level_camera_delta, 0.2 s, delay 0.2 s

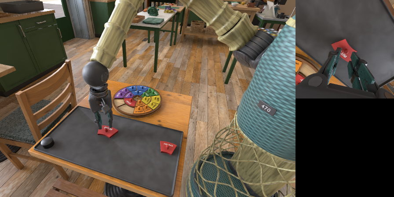R -171 489 470, 0 100 0, -98 0 -22, 30. Base. Camera 1299, 2 61 80, 100 -3 0

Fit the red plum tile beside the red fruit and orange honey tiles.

R499523501500500500500
